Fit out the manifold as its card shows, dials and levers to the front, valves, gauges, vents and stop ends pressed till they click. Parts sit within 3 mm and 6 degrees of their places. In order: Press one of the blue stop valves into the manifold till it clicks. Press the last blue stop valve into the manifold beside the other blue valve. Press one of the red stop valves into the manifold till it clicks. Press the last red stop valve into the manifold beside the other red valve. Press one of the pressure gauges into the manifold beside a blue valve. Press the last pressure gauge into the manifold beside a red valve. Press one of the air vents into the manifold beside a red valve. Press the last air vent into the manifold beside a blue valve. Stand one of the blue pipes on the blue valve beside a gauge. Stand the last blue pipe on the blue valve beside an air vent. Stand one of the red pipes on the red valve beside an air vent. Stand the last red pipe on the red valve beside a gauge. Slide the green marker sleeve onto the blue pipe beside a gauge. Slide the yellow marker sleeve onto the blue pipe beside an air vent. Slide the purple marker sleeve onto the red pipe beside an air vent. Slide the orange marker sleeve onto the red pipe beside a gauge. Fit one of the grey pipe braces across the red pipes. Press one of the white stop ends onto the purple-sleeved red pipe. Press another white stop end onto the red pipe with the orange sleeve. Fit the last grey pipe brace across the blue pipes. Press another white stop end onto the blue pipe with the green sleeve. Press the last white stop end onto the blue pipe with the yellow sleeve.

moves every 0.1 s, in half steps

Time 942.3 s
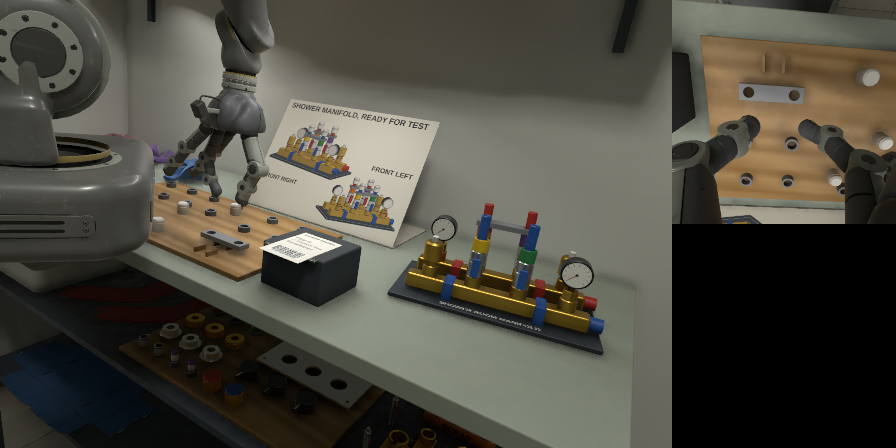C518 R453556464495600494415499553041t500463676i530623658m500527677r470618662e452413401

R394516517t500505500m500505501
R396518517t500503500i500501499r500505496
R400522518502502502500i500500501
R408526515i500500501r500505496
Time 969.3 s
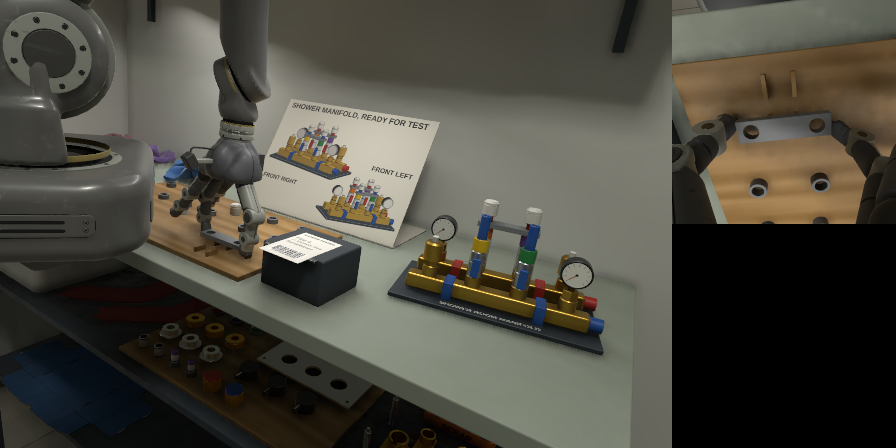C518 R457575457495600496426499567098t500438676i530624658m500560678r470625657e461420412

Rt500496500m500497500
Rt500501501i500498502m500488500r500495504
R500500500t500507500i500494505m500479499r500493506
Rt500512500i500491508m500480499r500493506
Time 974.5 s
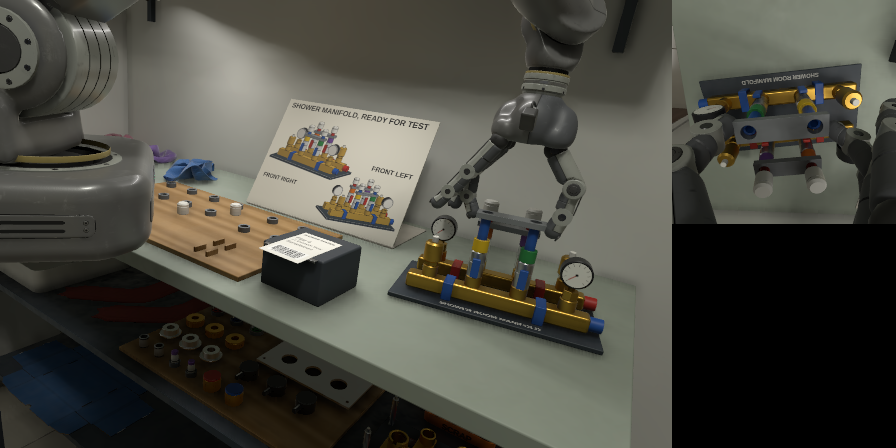C518 R571542423496600495415499552095t500437676i530605672m500556678r470594676e494435384

R500508500
R500508500
hold
hold
hold
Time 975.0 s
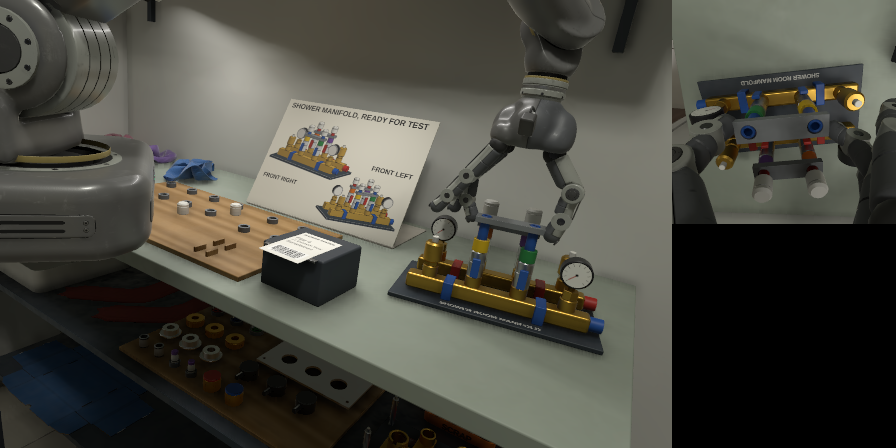C518 R571543423496600495415499552095t500437676i530605672m500556678r470594676e495435384

R500514500e507506493
R500530500500498500500
R500532500
R500524502500498500500t500513500i500502499m500483499
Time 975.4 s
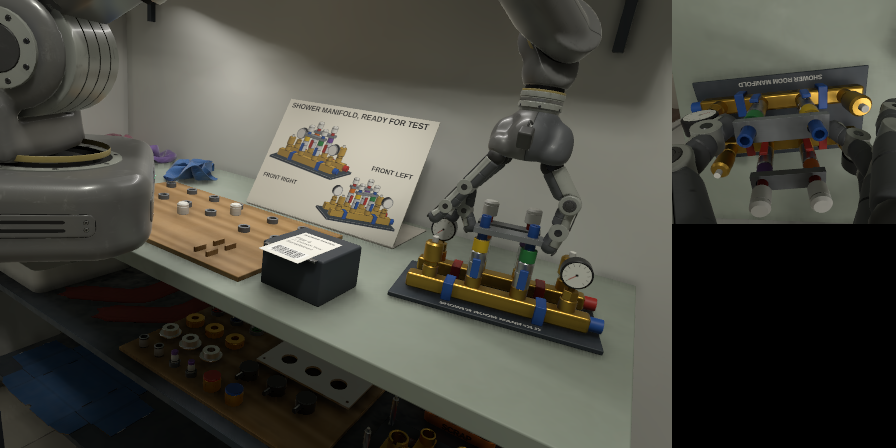C518 R571548423495600495414499552095t500437676i530605672m500556678r470594676e497437383

R500512500t500504500i500501500m500494500
Rt500499500m500501500
R500502500t500498500m500502500
Rt500498500
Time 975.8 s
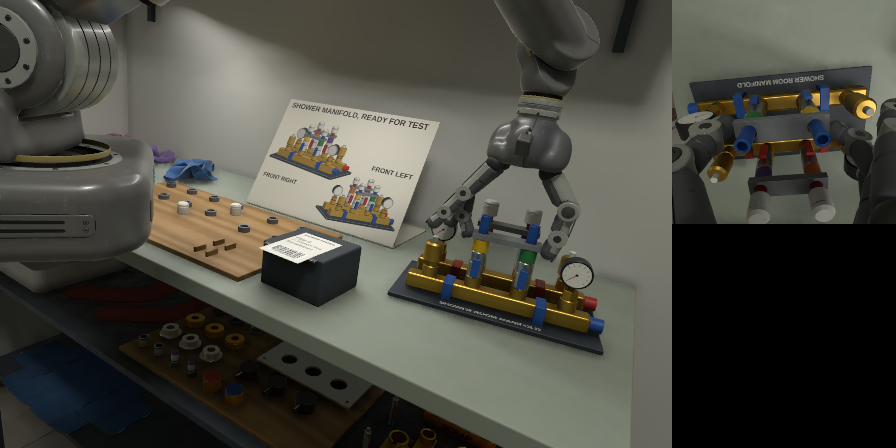C518 R572550423496600495414499551099t500435676i530605672m500558678r470594676e497438383

hold
Rt500498500i500503498m500502500r500504498
hold
Ri500504498m500502500r500505498
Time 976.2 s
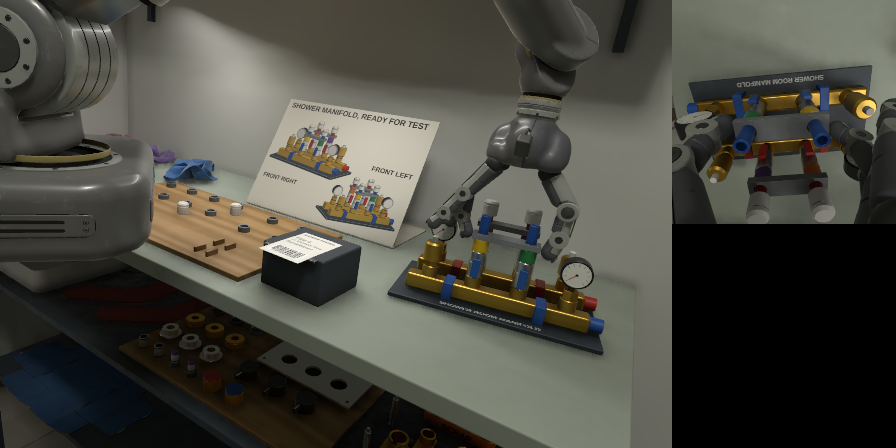C518 R572550423496600495414499551102t500434676i530606672m500559678r470596675e497438383

Rt500498500i500511492m500507500r500515492
R498496500t500498500i500511492r500519489
R498476500t500500499i500514489m500505500
R493452503t500495500i500511491m500495500r500516488
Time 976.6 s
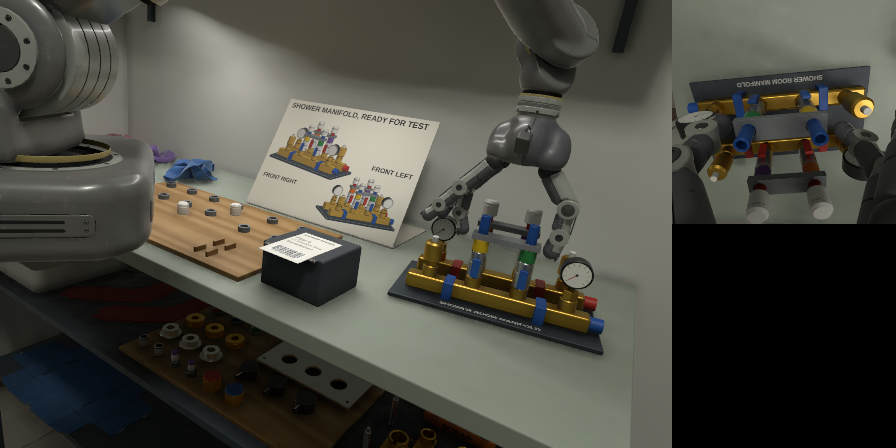C518 R571548423496600495414499551111t500431676i530618663m500565678r470614665e496437383

R473436514t500504500m500488500
R449434526t500513500
R427450539500498500500m500488500
R412474544m500488500
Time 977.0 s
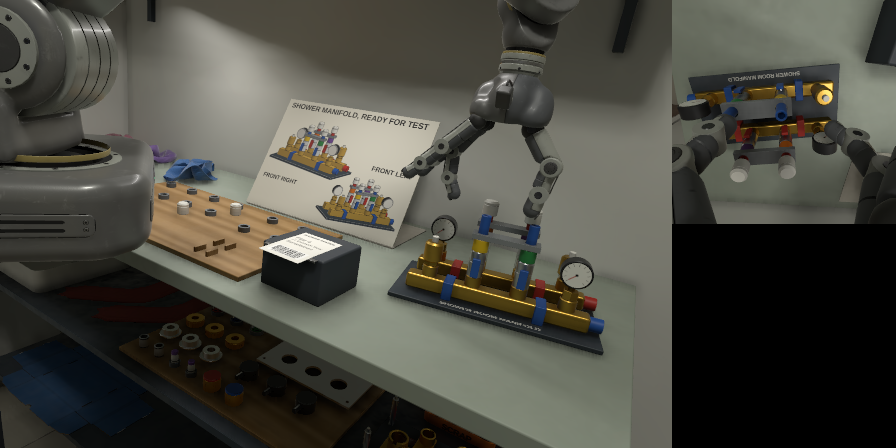C518 R561535428496600495414499551091t500439676i530624657m500554678r470624657e486428383

R405494549502498500500t500506500m500488500
R405506549t500506500m500488500
R405514549502498502500t500507500m500488500
R405518549502496502500t500509500m500488500
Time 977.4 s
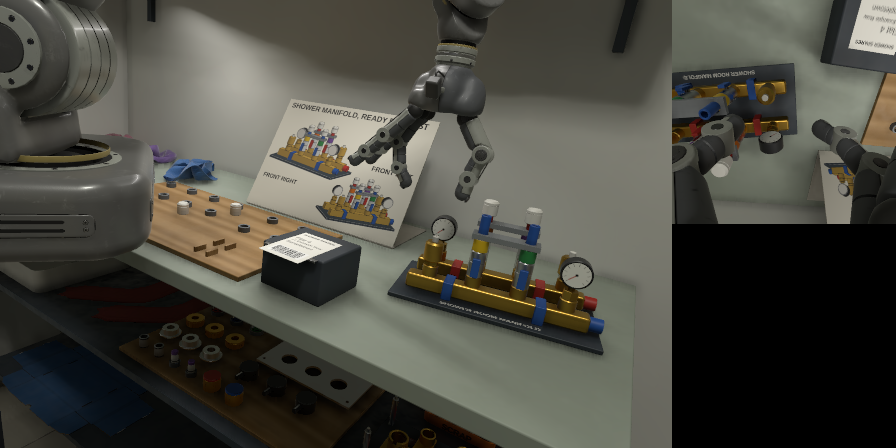C518 R540536439497600496413499550070t500446676i530625657m500539678r470624657e475420386

R405520547t500512500m500495500
R405520547502496500500t500512500m500496500
R405522547t500512500m500498500
R407522549502498500500t500512500
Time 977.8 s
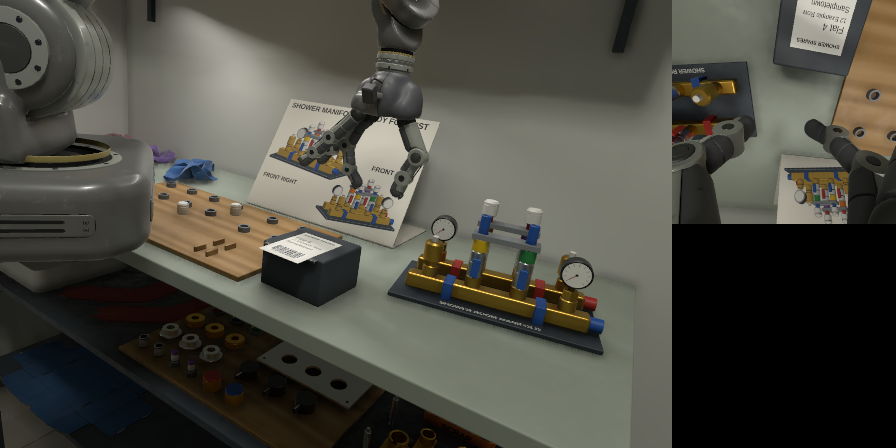C518 R519541450497600497412499547051t500458676i530625657m500532678r470624657e468417390

R407522549502496500500t500503499i500499500m500493498r500499501
R405520547t500503500i500500499m500499500r500501500
R405520547502498500500t500503499i500500499m500496499r500500501
R405520547502496500500t500508499i500499500m500492498r500495505
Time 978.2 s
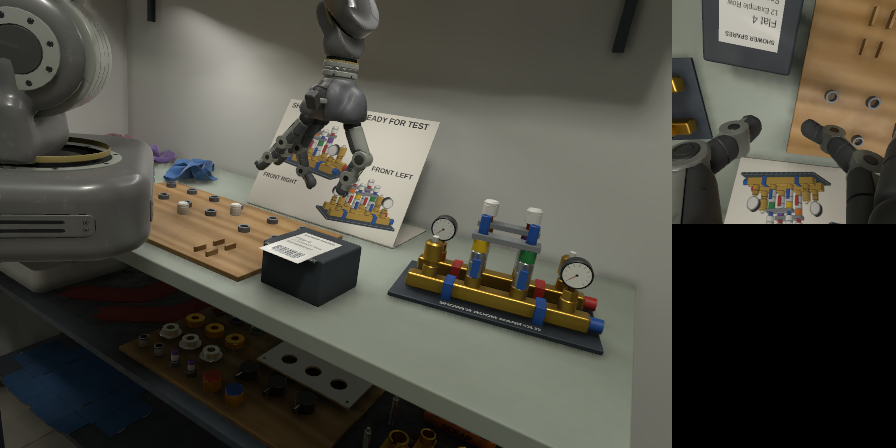C518 R498546461498600498411499546041t500464676i530620661m500529678r470625656e463415394

R407522549502496500500t500501500i500505496m500501500r500499501
R407522549t500501500i500508493m500504501r500501499
R405522547502496500500t500499501m500507502
R405520547504496501500i500504496
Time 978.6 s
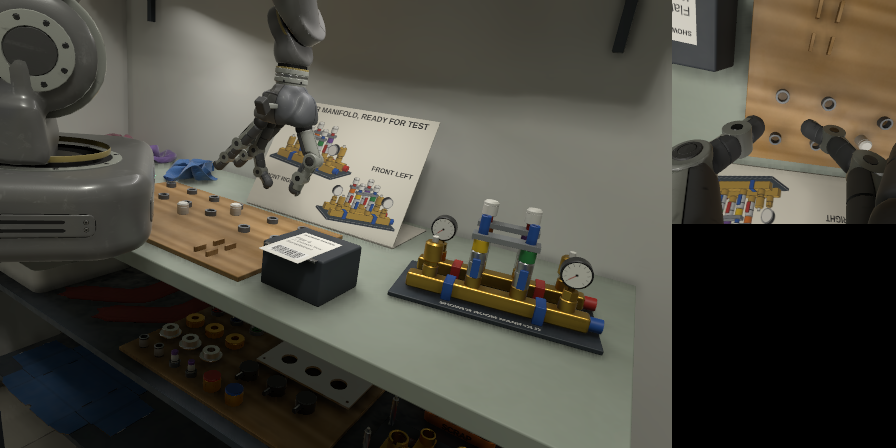C518 R479550471498600498410499544038t500467675i530623659m500529678r470623659e460416402

R407520548
R407522548502496500500
R407522549r500502498
R405522549502496500500
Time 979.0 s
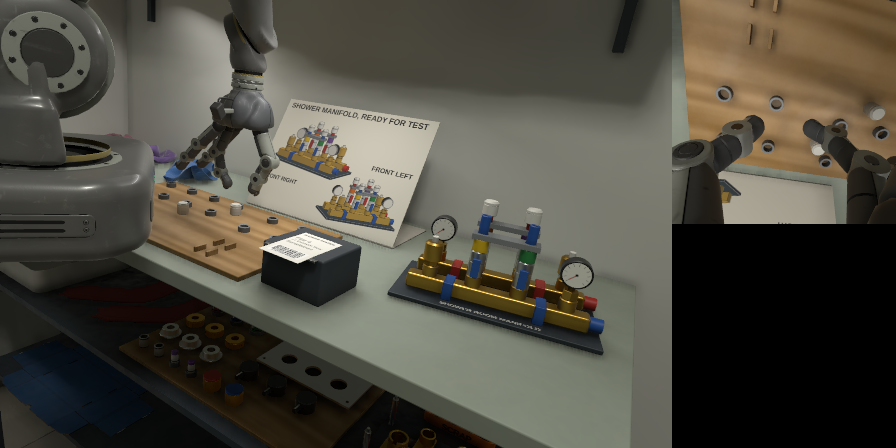C518 R456555483499600499409499541041t500467676i530625657m500531678r470623659e458418412

R405522547
R407522546504498501500r500503497
R409524546
R416526543502498502500
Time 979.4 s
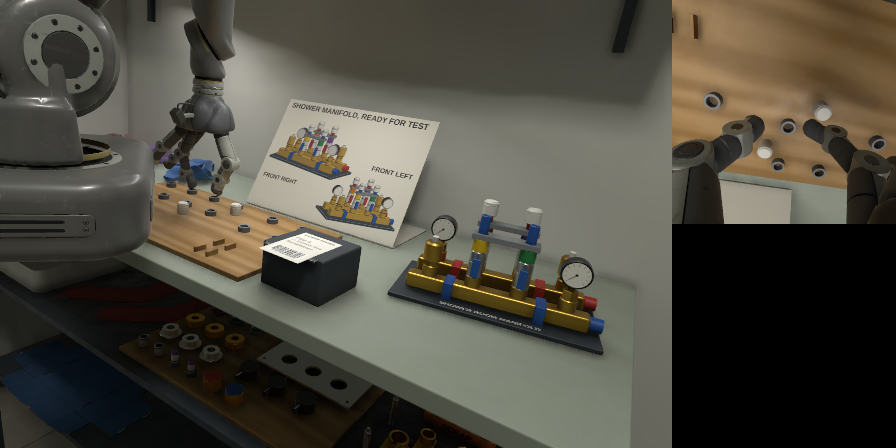C518 R435561493499600500408499540041t500467676i530625656m500531678r470623659e454423424

R436524534
R456520523502498500500
R478510511
R493502503
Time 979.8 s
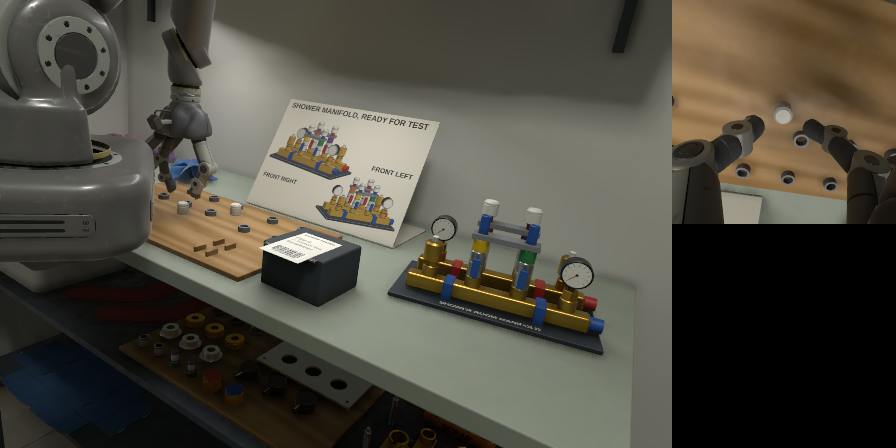C518 R424565499499600500408499539041t500467676i530625656m500531678r470623659e451427432

hold
hold
R502518498
R504536499
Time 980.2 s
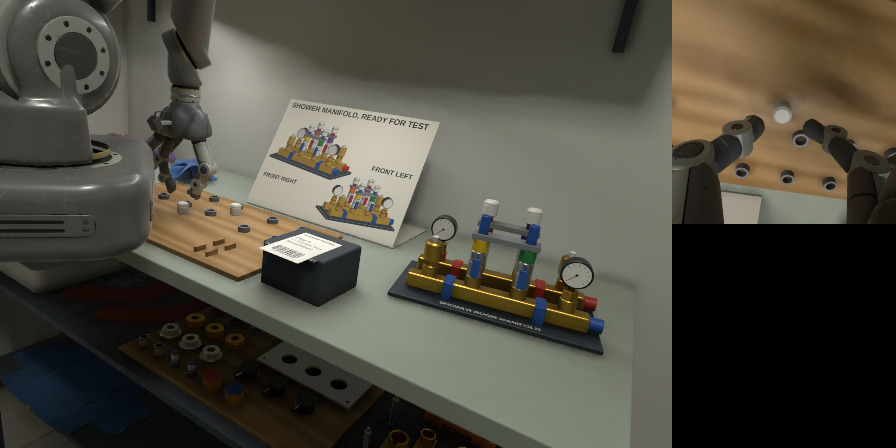C518 R425567499498600501408498539041t500467676i530625656m500531678r470623659e451428433

R502540500
R500536500502500502500t500505500m500495500r500502498
R500526500t500503499i500499501m500495499
R502514498t500508498i500494505m500489497r500499501
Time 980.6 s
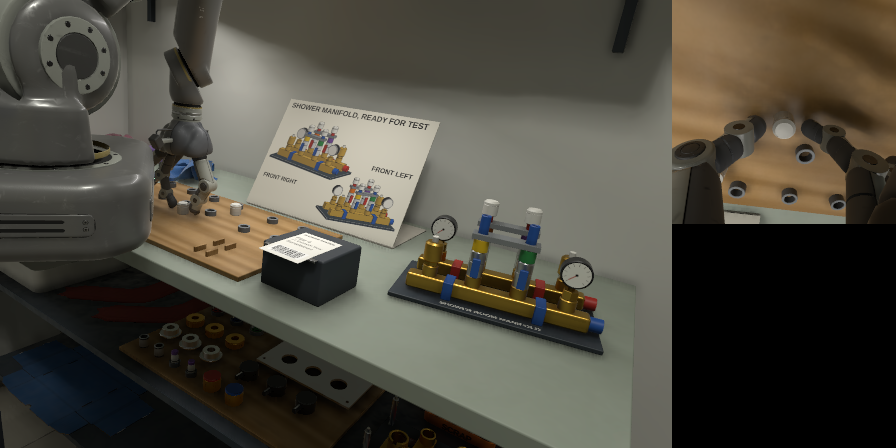C518 R425575499497600501408497539035t500469676i530625657m500528678r470622660e452432437

R500506500t500507500i500500501m500494500r500503497
Rt500511501i500501499m500491501
Rt500501500i500502498m500498500r500503497
R498500500t500508497i500496504m500487495r500499500
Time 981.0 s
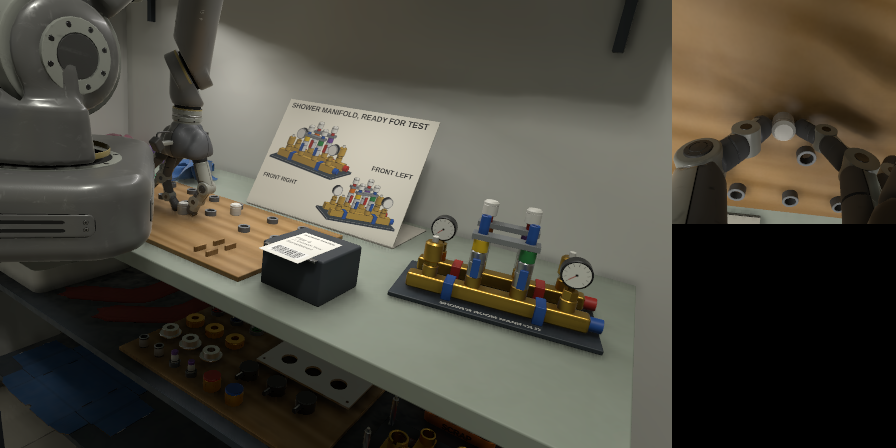C518 R425575499498600501408497539022t500476676i530624657m500521678r470621660e452432438

R498500500t500513495i500493506m500479491r500496503
Rt500515494i500492506m500478491r500494505
Rt500515494i500492506r500495504
Ri500492506r500496503
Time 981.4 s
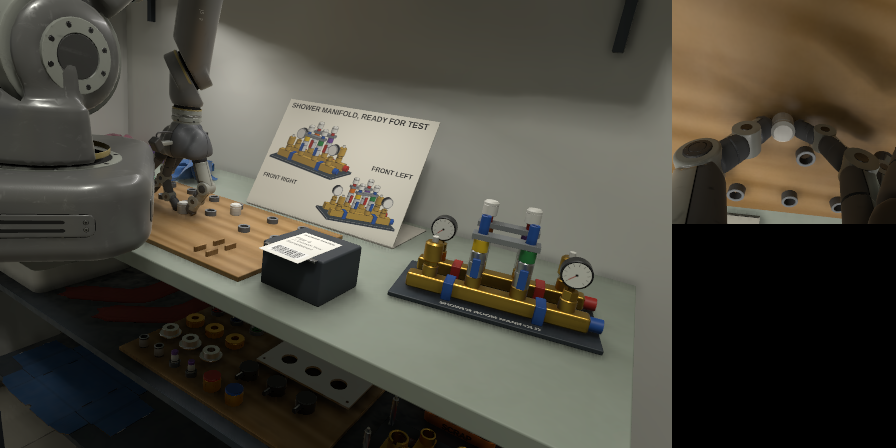C518 R425575499497600501408497539018t500477675i530615664m500519677r470613667e452432438

R502496498t500515495i500492505m500478492r500496503
R509480495t500514495i500492505m500478491
R520464489i500492505r500497502
R547456475i500492505
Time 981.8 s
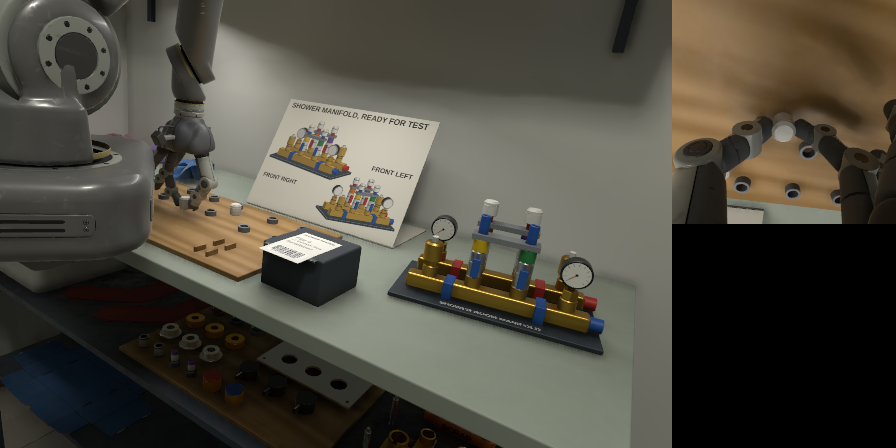C518 R427571498497600502408497539018t500478675i530606670m500519677r470609670e453429434

R573456463500502500500i500492505
R586460455
R589466454498504500500
R591470454
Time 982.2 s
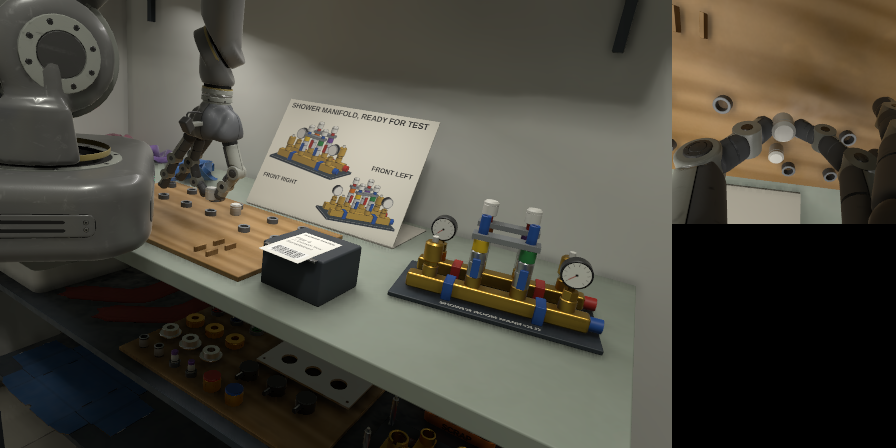C518 R445562489498600502409497541018t500478675i530599675m500519677r470608670e458422420

R591472452
R591472452500504500500
R593474452
R593474454498504500500
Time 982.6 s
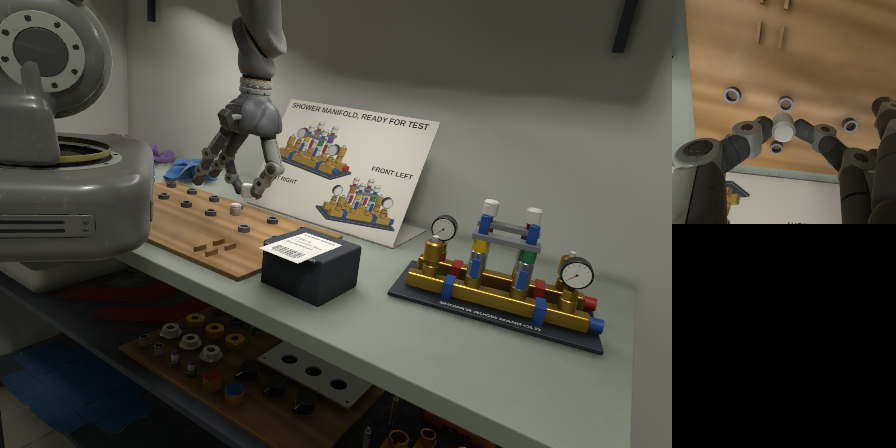C518 R465556478497600502410497543018t500478675i530598675m500519677r470608670e461418406

R593474452498504500500
R591474452500504500500
R591474452500504500500
R593474452
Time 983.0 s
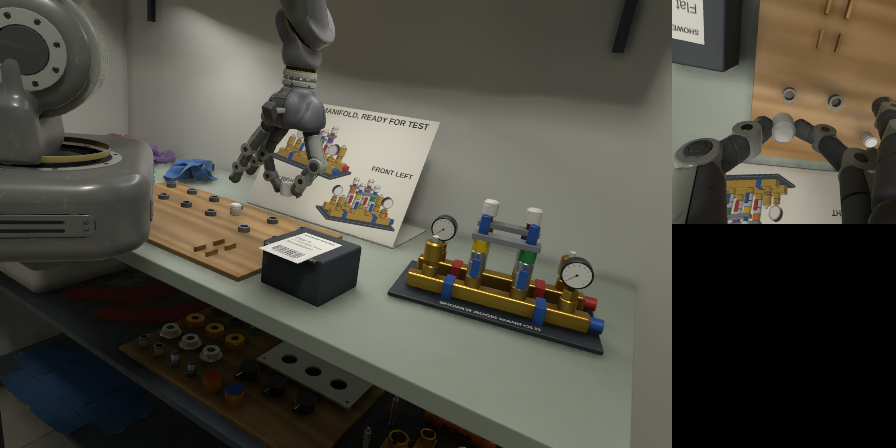C518 R485550468497600503411496545018t500478675i530598675m500519677r470608670e462415396

R593474452498504500500
R591474452
R591474454500504500500
R593474454500504500500
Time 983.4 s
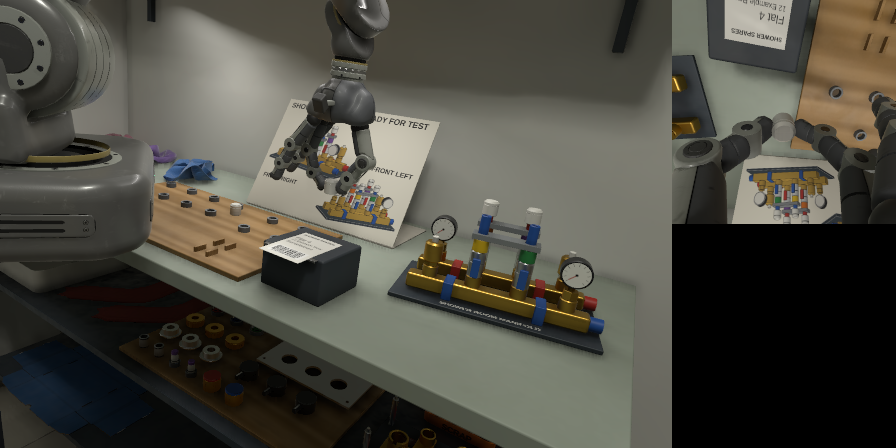C518 R506544457497600503412496547018t500478675i530598675m500519677r470608670e465415390

R593474452498504500500
R591476452498504500500
R591476452500504500500
R593474452500504500500
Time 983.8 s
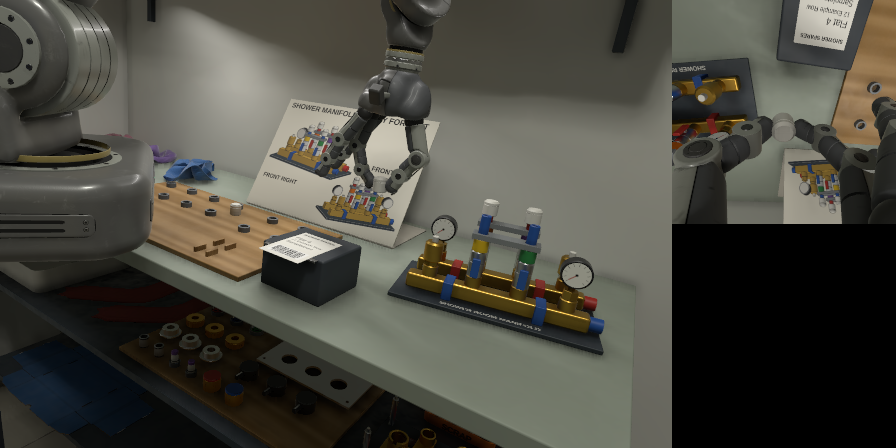C518 R526538446496600502413495550018t500478675i530598675m500519677r470608670e470417385

R593474452
R593474452500504498500
R591476452
R591476454500504500500
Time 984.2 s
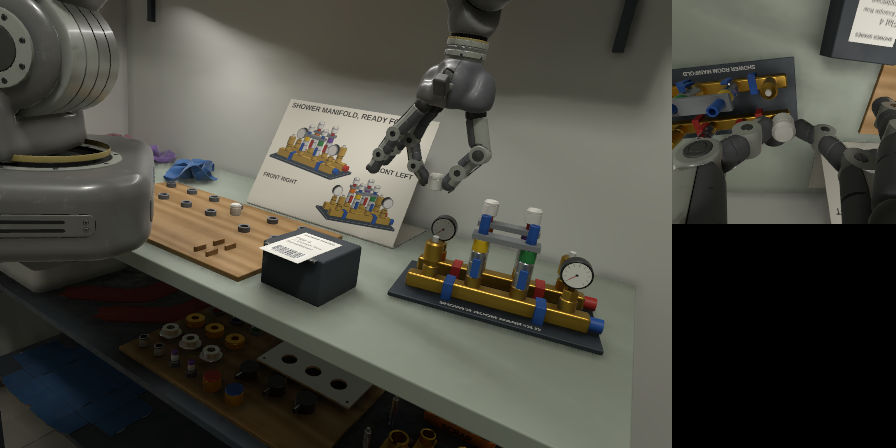C518 R544533437496600503414495552018t500478675i530598675m500519677r470608670e477421381

R593480452
R593484452498502500500
R593490451498502498500
R589506454500504498500
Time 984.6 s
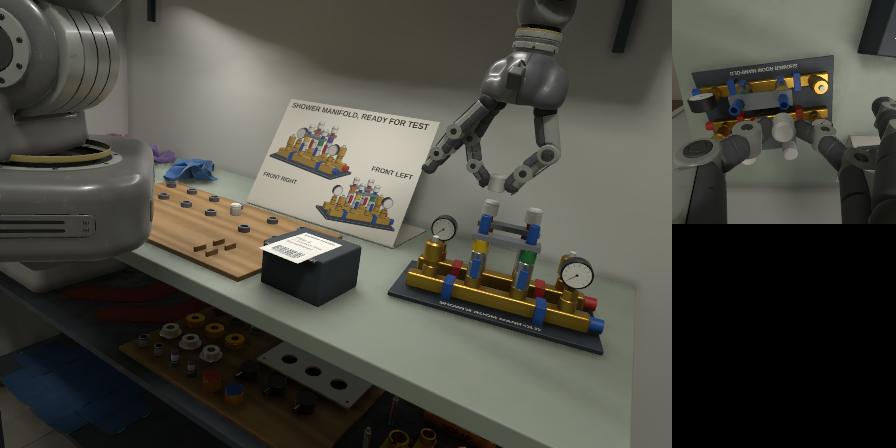C518 R565529426496600503415495553018t500478675i530598675m500519677r470608670e488429379

R580522458
R553536474
R524540490
R505526497
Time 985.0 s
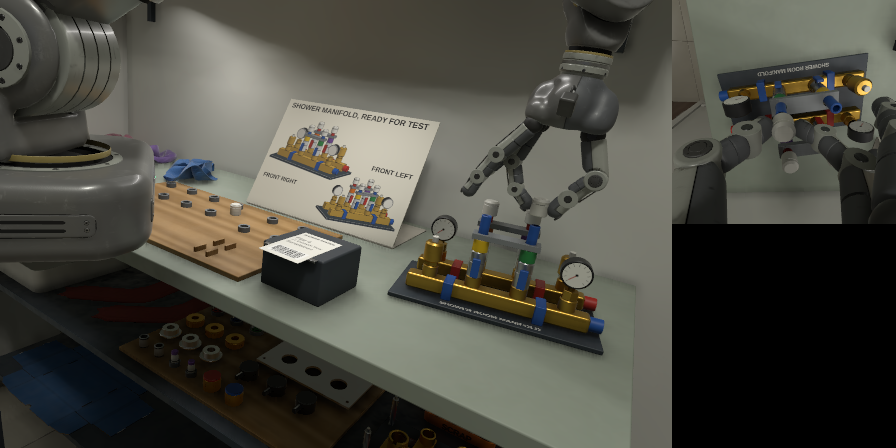C518 R580536419495600503416495554018t500478675i530598675m500519677r470608670e497437378

hold
hold
hold
hold
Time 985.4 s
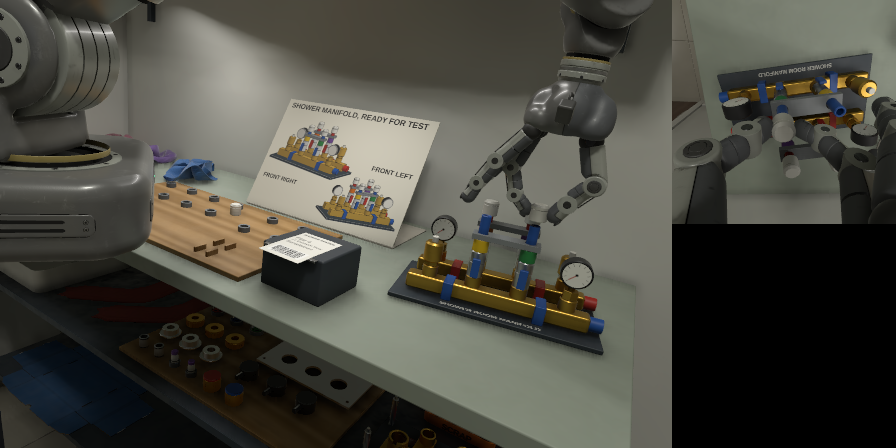C518 R580537418496600503416495554018t500478675i530598675m500519677r470608670e497437377

R500504502
R500506502
R500510502
R500510500
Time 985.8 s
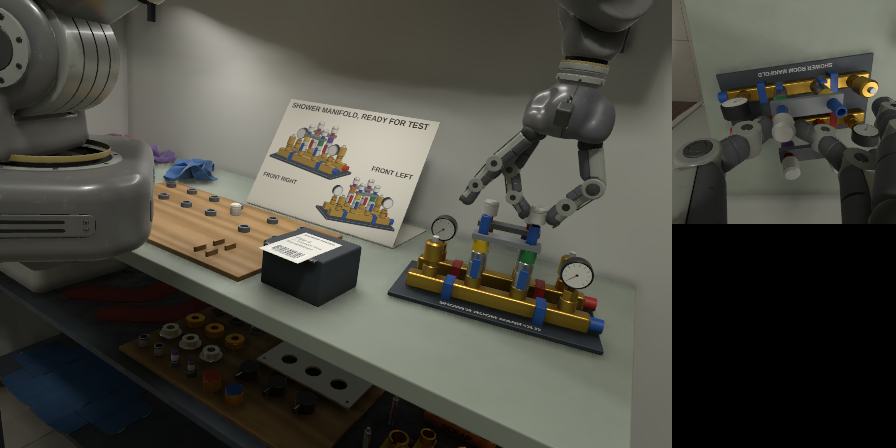C518 R580538419496600503416495554018t500478675i530598675m500519677r470608670e497437378

R500512500
R500512500
R500510500
R500510500
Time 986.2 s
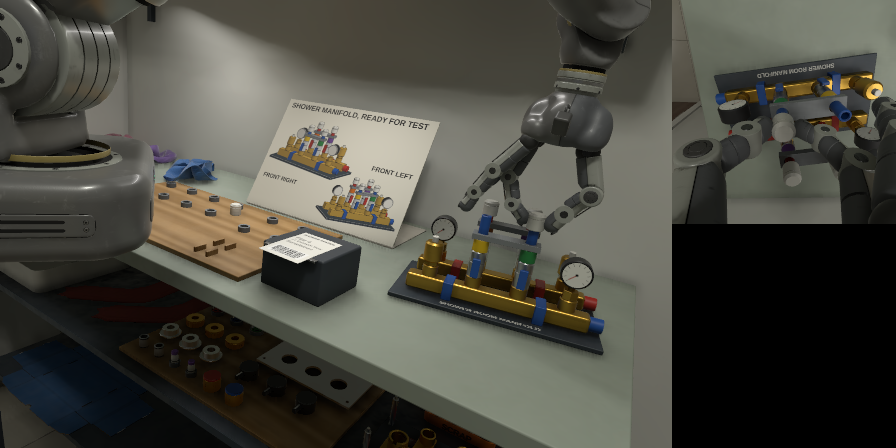C518 R580540419496600503416495554018t500478675i530598675m500519677r470608670e498438378

R500510500
R500512500
R500510500
R500510500
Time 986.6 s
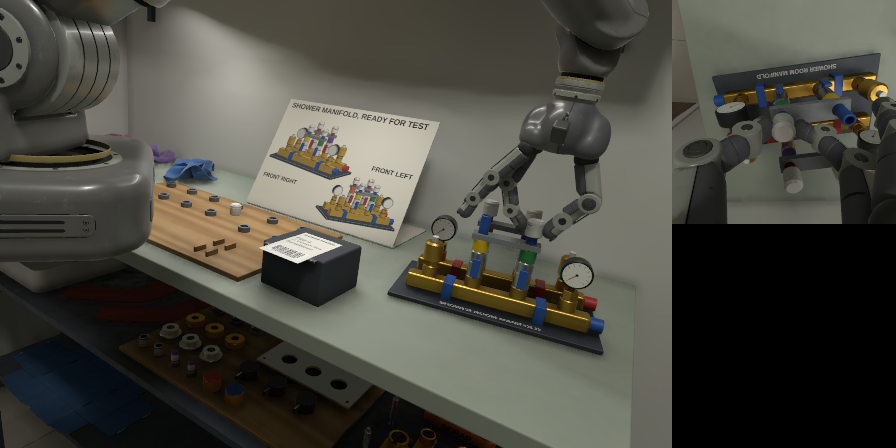C518 R580543419496600503416495554018t500478675i530598675m500519677r470608670e499439378

R500512500
R498514500
hold
R500512500
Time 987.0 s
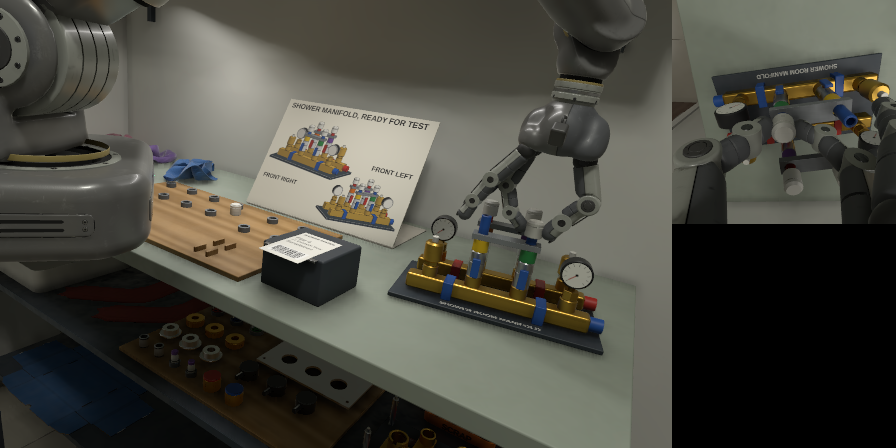C518 R580543419497600503416496554018t500478675i530598675m500519677r470608670e499439378

hold
hold
R498506500
R500502500t500510497m500483494
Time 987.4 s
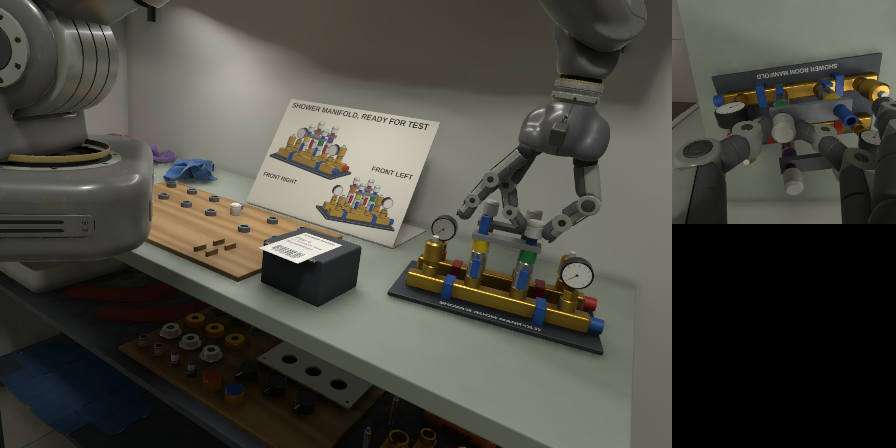C518 R580543419497600503416496554018t500478675i530598675m500519677r470608670e499439378

R500502500t500504499m500494498
Rt500499500m500501500
Rt500498500m500502500
Rt500497500m500502500
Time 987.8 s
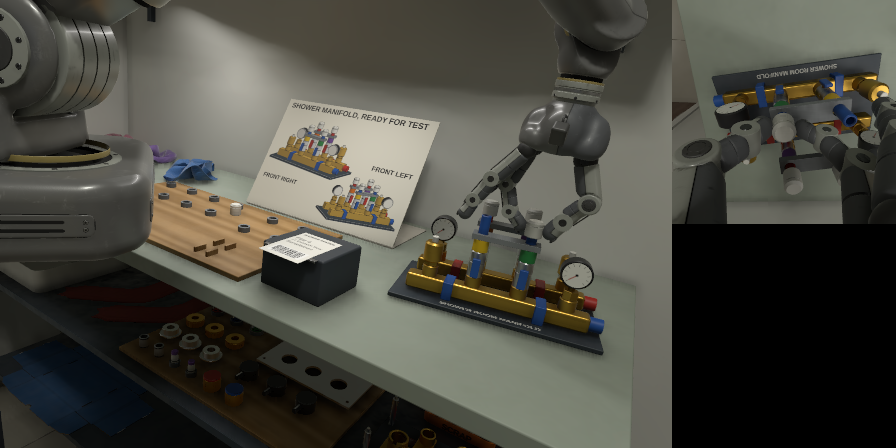C518 R580543419496600503416495554022t500476675i530598675m500521677r470608670e499439378

hold
hold
Ri500503498m500502500r500502499
R500496500t500496500i500514491m500505500r500509493
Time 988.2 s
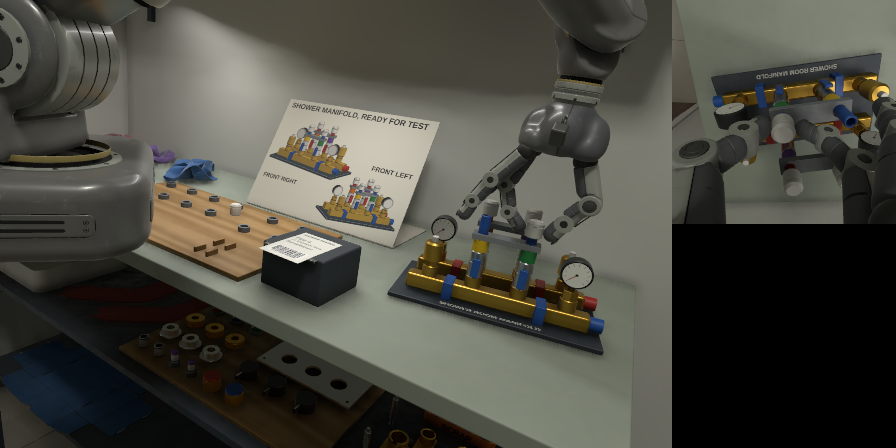C518 R580544419496600503416495554026t500474675i530600675m500523677r470609669e499439378

R500476502i500520487m500505501r500508494
R495454503t500495501i500519487m500505501
R477440515t500495501i500513490m500505501r500513489
R457438529i500508494m500504500r500512490
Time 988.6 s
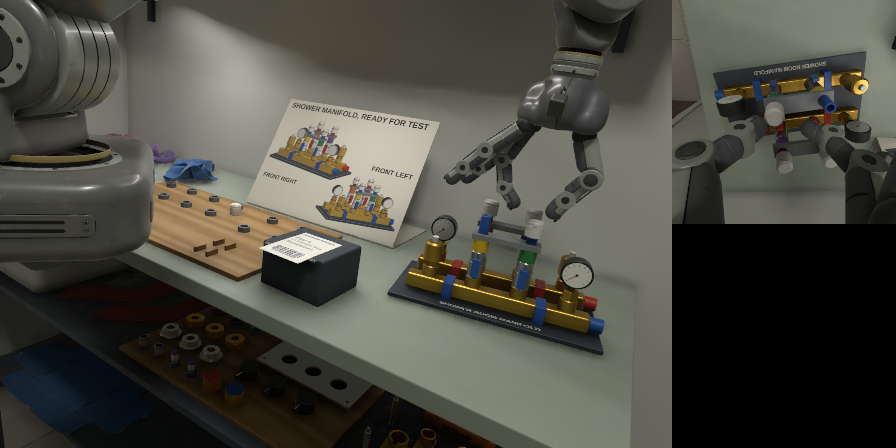C518 R577533421497600503416495554037t500469676i530620660m500529678r470616665e495435378

R436454546498498502500i500505496
R420476554498496502500
R416498557i500501499
R415510559498498502500r500505496
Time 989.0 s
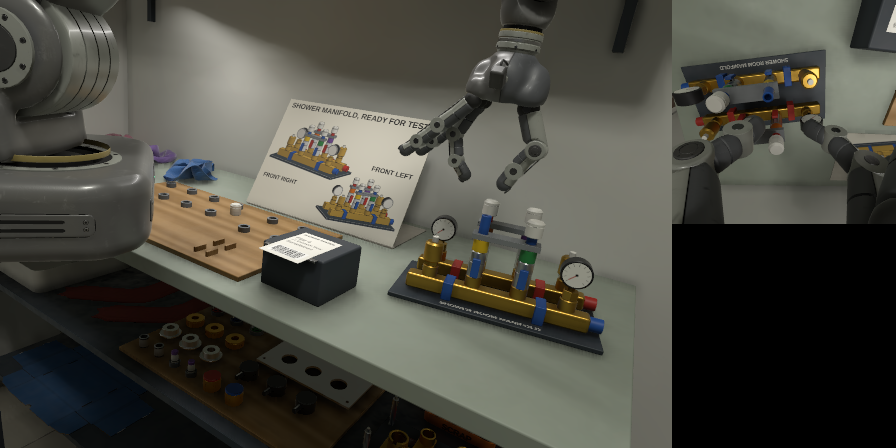C518 R559529433496600502415496553040t500467676i530624658m500531678r470621660e485426381

R418518557498496502500
R417522559i500502498r500503497
R416524557500496502500
R418524555500496502500
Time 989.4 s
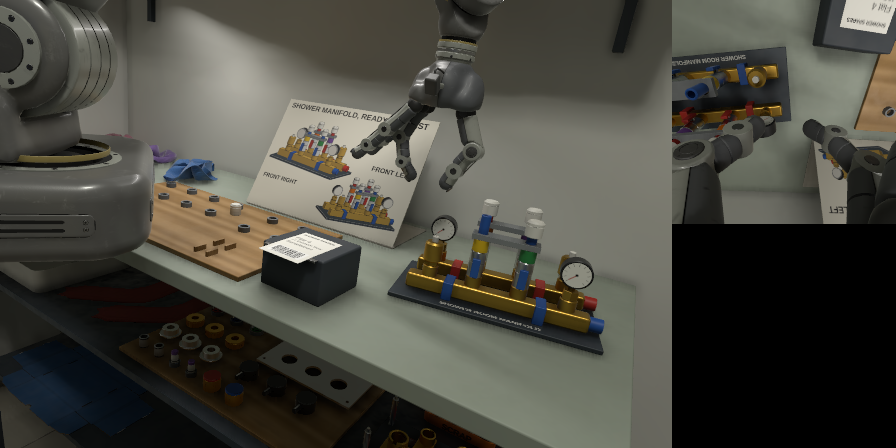C518 R541534446496600500414496550040t500467676i530622659m500531678r470625657e478422386

R418526557498496502500
R418526557498496502500
R418526557500496500500
R418526555500496500500
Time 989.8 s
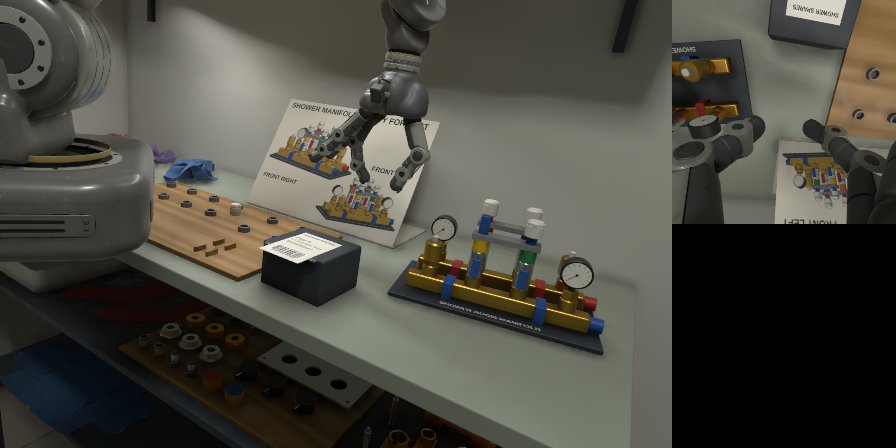C518 R525540457496600499413497548040t500467676i530622659m500531678r470625657e474420392

R416526557498496502500
R416526557498496502500
R418526557500496502500
R418524555500496502500
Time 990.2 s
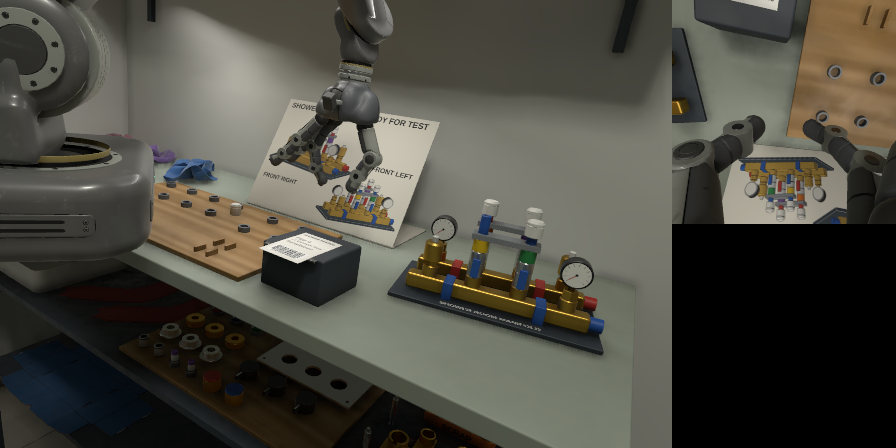C518 R504546472495600497411497546040t500467676i530622659m500531678r470625657e472421399

R418524555500496500500
R418526557500496500500
R418526557500496500500
R418526557500496500500
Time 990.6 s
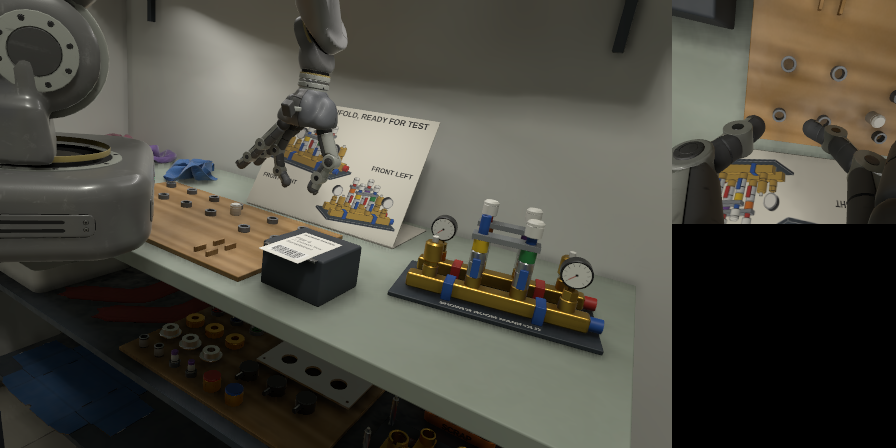C518 R486552484495600496410498543040t500467676i530622659m500531678r470625657e471423409

R418526557498496502500
R418526557498496502500
R418528557500496500500
R418528555502496500500
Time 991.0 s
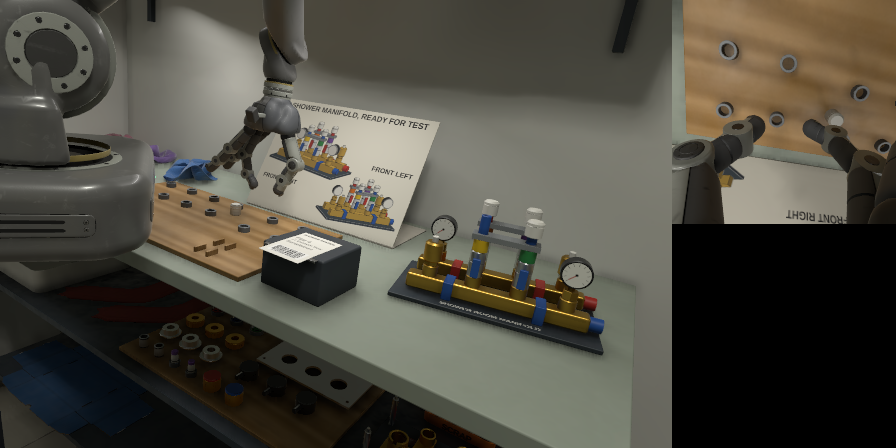C518 R469557496495600494409498541040t500467676i530622659m500531678r470625657e469428421

R421528552
R429528549500498500500
R445526538
R461522526
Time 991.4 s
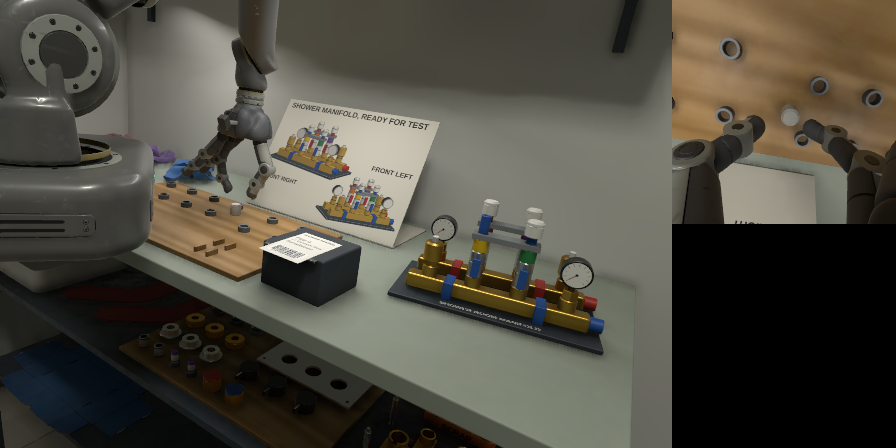C518 R453564507495600493408498540040t500467676i530622659m500531678r470625657e465434433

R482512511
hold
hold
R500498500
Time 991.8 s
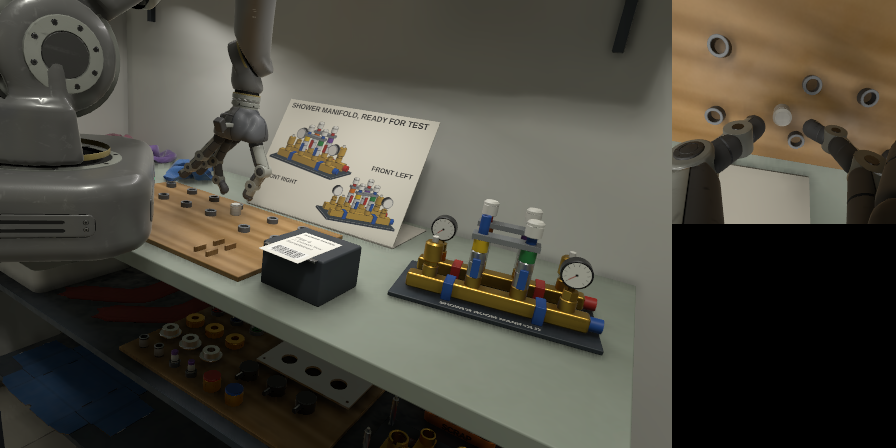C518 R451565508495600494408498540040t500467676i530622659m500531678r470625657e465436435

R500502500
R502516500
R504532501
R502538502
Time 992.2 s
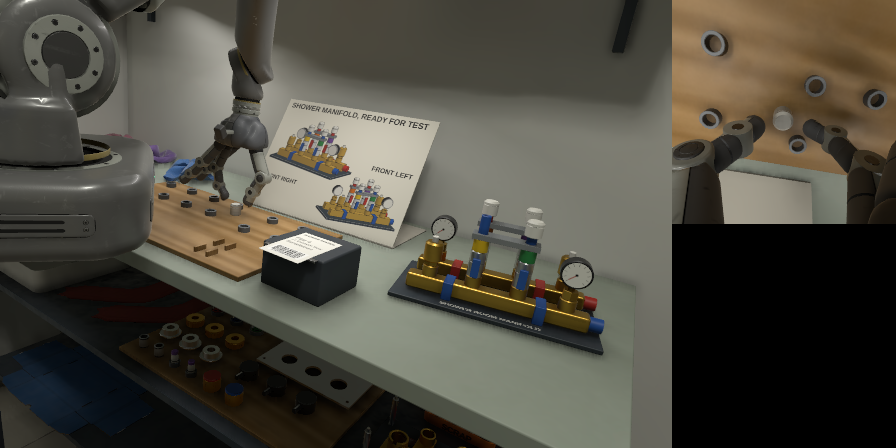C518 R452570508495600494408498540040t500467676i530622659m500531678r470625657e465437436

R500536500t500504500m500496500
R500526498502498500500t500505500m500495500
R500514498t500502499i500502498m500497499
R500506500t500507498i500500499m500490497r500496504
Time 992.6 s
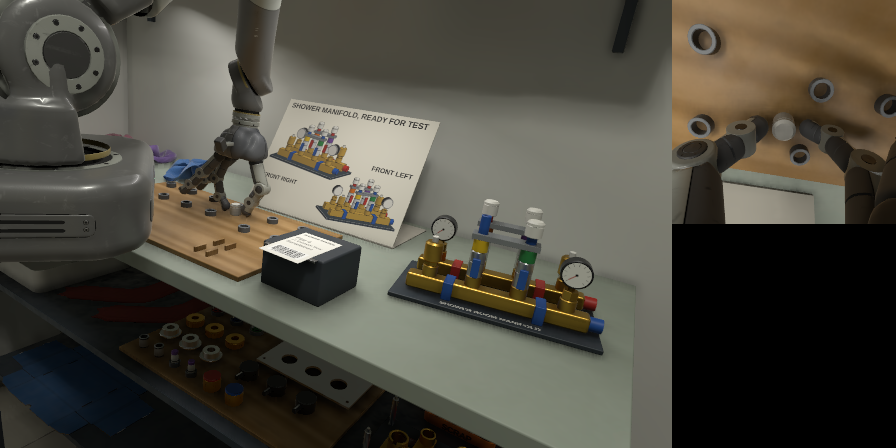C518 R452575508495600495408497539032t500471676i530622660m500527678r470625657e467440439

Rt500507500i500502498m500493500r500500501
Rt500501500m500499500
Rt500507499i500502498m500491498r500498501
R500498500t500512496i500498502m500482493r500494505
